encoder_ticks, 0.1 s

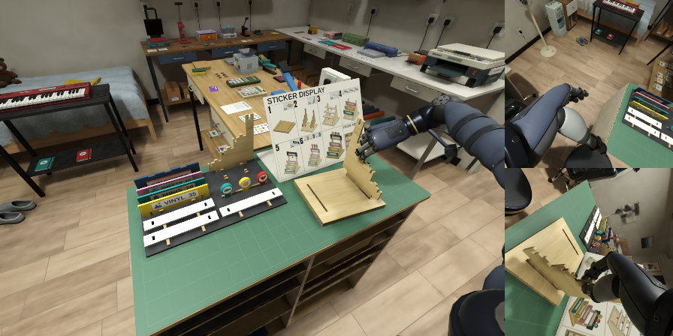R joints 62 74 -57 56 127 -82 -124, 536 -553 138, 49 3 -87, -2 100 3, 1, tips 15 39 124, 23 55 125, 6 55 125, -10 43 56, -22 42 51. L joints 73 93 -29 131 100 -95 108, 376 333 361, 24 -58 -78, -59 -72 36, 96, tips 15 12 123, 21 -106 124, 4 -106 125, -13 -107 122, -28 -104 102. Torso joints 704. Base. Head -20 41. Camera 130 -29 573, 71 -25 -66, -34 -94 0
2755,2887,1395,2681,3498,1112,634,1,15,39,124,23,55,125,6,55,125,-10,43,56,-22,42,51,2878,3111,1717,3534,3189,965,3273,96,15,12,123,21,-106,124,4,-106,125,-13,-107,122,-28,-104,102,704,0,0,2048,1823,2518

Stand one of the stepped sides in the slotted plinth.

2757,2883,1394,2674,3493,1105,634,0,15,51,120,22,49,123,6,49,122,-10,42,56,-22,41,51,2878,3112,1717,3534,3190,965,3272,96,15,12,123,21,-106,124,4,-106,125,-13,-107,122,-28,-104,102,704,0,0,2048,1823,2518
